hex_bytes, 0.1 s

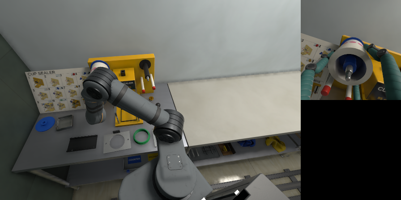R -316 520 646, -21 3 98, 48 -87 13, 105. Base. Head -31 48. Camera 803, 0 75 66, 100 0 0

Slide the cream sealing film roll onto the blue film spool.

8048038068008008007CB800800800800800
